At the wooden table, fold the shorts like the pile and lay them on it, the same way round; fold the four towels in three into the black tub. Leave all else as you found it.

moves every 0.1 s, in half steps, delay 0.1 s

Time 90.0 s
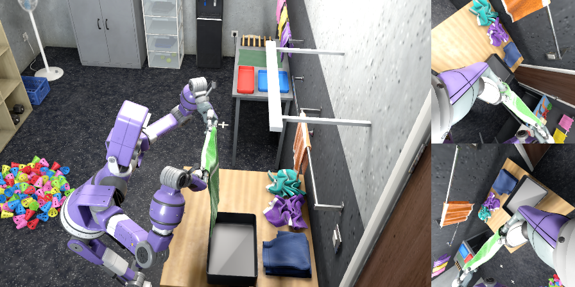C541 R496760511520518596543587474000t515542625i522553626m503549624r488547621e452793440 L502760572500518402452414484000t516461625i522449626m506451626r488453622e463794642

hold
hold
hold
hold
hold
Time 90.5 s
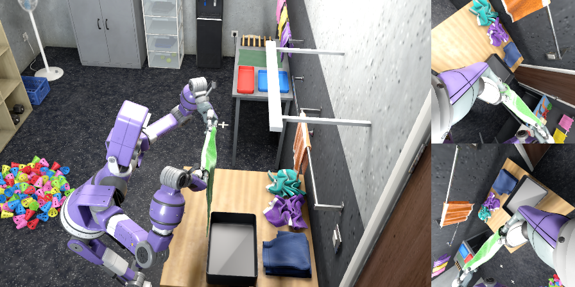C541 R496760511520518596543587474000t515542625i522553626m503549624r488547621e452793440 L502760572500518402452414484000t516461625i522449626m506451626r488453622e463794642

hold
hold
hold
hold
hold
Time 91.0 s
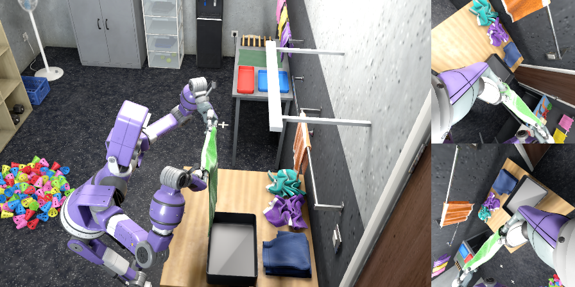C541 R496760511520518596543587474000t515542625i522553626m503549624r488547621e452793440 L502760572500518402452414484000t516461625i522449626m506451626r488453622e463794642

hold
hold
hold
B500502500
B500505500
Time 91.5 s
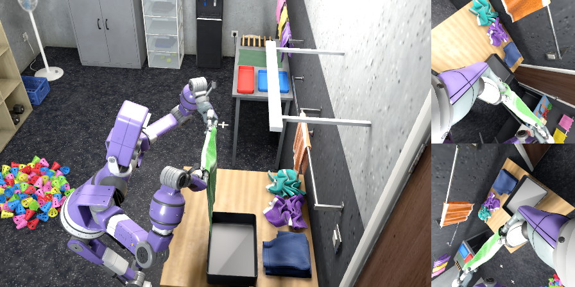C541 R496760511520518596543587474000t515542625i522553626m503549624r488547621e452793440 L502760572500518402452414484000t516461625i522449626m506451626r488453622e463794642

B499509500
B498514500
B498518500
B498522501
B497525501
